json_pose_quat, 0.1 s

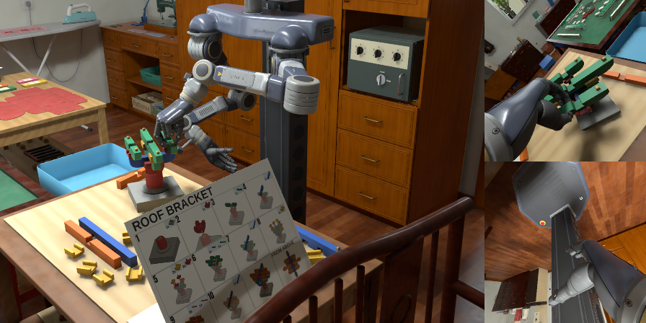R 85 -81 763, -42 90 -13, -31 -27 -91, 96, tips 15 -12 123, 21 106 124, 4 106 125, -13 107 122, -28 104 102. L 477 93 1001, 2 -3 -100, -93 36 -3, 14, tips 15 -33 124, 24 -62 125, 6 -62 125, -10 -43 56, -22 -42 51. Base. Camera 1363 1392 1606, -62 -68 -40, -73 68 -3
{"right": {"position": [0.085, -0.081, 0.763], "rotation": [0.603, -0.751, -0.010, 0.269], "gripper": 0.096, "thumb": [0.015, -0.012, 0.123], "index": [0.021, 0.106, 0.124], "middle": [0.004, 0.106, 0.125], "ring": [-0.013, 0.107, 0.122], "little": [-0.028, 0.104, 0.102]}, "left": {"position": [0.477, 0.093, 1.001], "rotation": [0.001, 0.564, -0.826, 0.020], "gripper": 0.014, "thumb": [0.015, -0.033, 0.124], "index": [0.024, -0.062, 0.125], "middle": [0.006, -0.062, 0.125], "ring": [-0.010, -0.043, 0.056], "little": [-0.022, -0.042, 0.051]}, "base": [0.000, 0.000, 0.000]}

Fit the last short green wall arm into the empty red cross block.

{"right": {"position": [0.085, -0.082, 0.763]}, "left": {"gripper": 0.000, "thumb": [0.015, -0.039, 0.123], "index": [0.023, -0.059, 0.124], "middle": [0.006, -0.059, 0.124], "ring": [-0.010, -0.042, 0.056], "little": [-0.021, -0.042, 0.051]}}
